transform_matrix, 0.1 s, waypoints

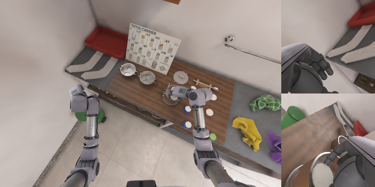R 475 -258 115, 17 -4 -98, 42 91 4, 34, tips 15 12 124, 23 77 125, 5 45 65, -12 42 58, -27 39 53. L 499 379 175, 20 15 -97, -80 -55 -25, 32, tips 15 -23 124, 23 -71 125, 5 -70 125, -13 -70 122, -33 -71 109. Base. Camera 216 -2 856, 36 -1 -93, -3 -100 0
right matrix: -0.892 0.418 0.172 0.475 0.418 0.908 -0.037 -0.258 -0.171 0.038 -0.984 0.115; gripper: 0.034; thumb: 0.015 0.012 0.124; index: 0.023 0.077 0.125; middle: 0.005 0.045 0.065; ring: -0.012 0.042 0.058; little: -0.027 0.039 0.053
left matrix: 0.569 -0.797 0.203 0.499 -0.822 -0.549 0.152 0.379 -0.010 -0.254 -0.967 0.175; gripper: 0.032; thumb: 0.015 -0.023 0.124; index: 0.023 -0.071 0.125; middle: 0.005 -0.070 0.125; ring: -0.013 -0.070 0.122; little: -0.033 -0.071 0.109
base: 0.000 0.000 0.000

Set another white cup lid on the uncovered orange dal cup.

right matrix: -0.892 0.419 0.171 0.474 0.420 0.907 -0.030 -0.258 -0.167 0.045 -0.985 0.113; gripper: 0.033; thumb: 0.015 0.011 0.124; index: 0.023 0.078 0.125
left matrix: 0.577 -0.791 0.203 0.499 -0.816 -0.556 0.155 0.379 -0.010 -0.255 -0.967 0.175; thumb: 0.015 -0.024 0.124; index: 0.023 -0.070 0.126; little: -0.033 -0.072 0.109
base: 0.000 -0.001 0.000
